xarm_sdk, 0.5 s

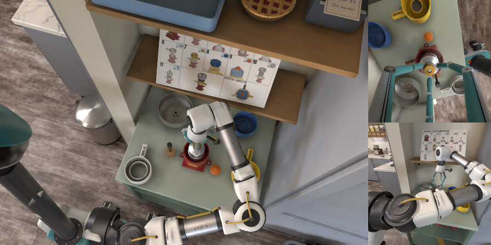R 491 -333 219, 0 0 -100, -64 77 0, 44, tips 0 -29 200, 25 14 199, -24 14 199. Base. Camera 84 -379 1474, 37 9 -93, 23 -97 0
arm.set_servo_cartesian([491.4, -333.2, 218.8, 179.8, 0.0, -140.0])
arm.set_gripper_position(215)
arm.move_thumb(0.0, -28.8, 199.7)
arm.move_index(24.8, 14.3, 199.1)
arm.move_middle(-24.3, 13.9, 199.3)
base.move(0.0, 0.0, 0.0)

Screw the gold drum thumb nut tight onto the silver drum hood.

arm.set_servo_cartesian([489.8, -333.0, 219.0, 180.0, 0.5, -72.0])
arm.set_gripper_position(217)
arm.move_index(24.9, 14.4, 199.0)
arm.move_middle(-24.7, 13.9, 199.1)
base.move(0.0, -0.2, 0.0)
